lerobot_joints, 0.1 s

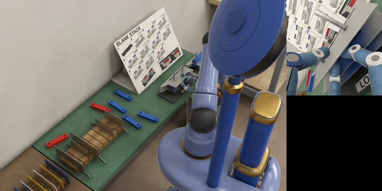R joints 71 51 -23 130 103 99 5, 292 -356 73, 98 -14 -14, -13 2 -99, 17, tips 0 -16 146, 16 8 146, -13 9 146. Torso joints 517. Base. Camera -226 1026 1379, 34 -63 -70, -88 -47 -1
{"j1.pos": 70.7, "j2.pos": 50.7, "j3.pos": -22.9, "j4.pos": 130.4, "j5.pos": 102.6, "j6.pos": 99.1, "j7.pos": 5.2, "grip.pos": 12, "thumb_x.pos": 0.0, "thumb_y.pos": -16.4, "thumb_z.pos": 146.4, "index_x.pos": 15.6, "index_y.pos": 8.3, "index_z.pos": 146.3, "middle_x.pos": -13.4, "middle_y.pos": 8.6, "middle_z.pos": 146.2, "t1.pos": 517.3, "forward.pos": 0.0, "left.pos": 0.0, "turn_left.pos": 0.0}

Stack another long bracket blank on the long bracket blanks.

{"j1.pos": 74.4, "j2.pos": 49.9, "j3.pos": -22.3, "j4.pos": 130.6, "j5.pos": 98.9, "j6.pos": 98.7, "j7.pos": 4.4, "grip.pos": 13, "thumb_x.pos": 0.0, "thumb_y.pos": -16.8, "thumb_z.pos": 146.5, "index_x.pos": 17.2, "index_y.pos": 9.4, "index_z.pos": 146.8, "middle_x.pos": -13.0, "middle_y.pos": 8.2, "middle_z.pos": 145.8, "t1.pos": 516.3, "forward.pos": 0.1, "left.pos": 0.1, "turn_left.pos": 0.0}
